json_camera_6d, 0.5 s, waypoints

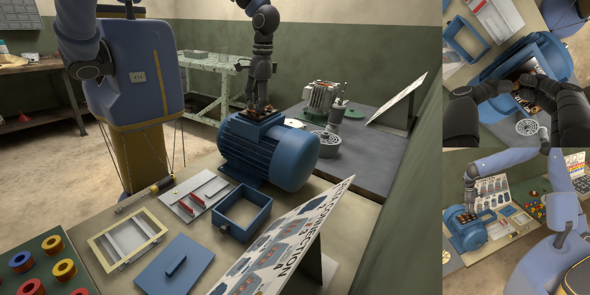R 119 -130 749, -3 86 51, -13 -51 85, 9, tips 0 -17 159, 15 15 160, -15 15 160. Camera 534, 2 -86 -51
{"arm": {"position": [0.119, -0.130, 0.749], "rotation": [-0.991, 0.045, -0.128, -0.134, -0.507, 0.852], "gripper": 0.009, "thumb": [0.000, -0.017, 0.159], "index": [0.015, 0.015, 0.160], "middle": [-0.015, 0.015, 0.160]}}

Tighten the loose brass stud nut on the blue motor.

{"arm": {"position": [0.123, -0.127, 0.743], "rotation": [-0.387, 0.461, -0.798, -0.922, -0.212, 0.324], "gripper": 0.009, "thumb": [0.000, -0.017, 0.159], "index": [0.015, 0.015, 0.160], "middle": [-0.015, 0.016, 0.160]}}
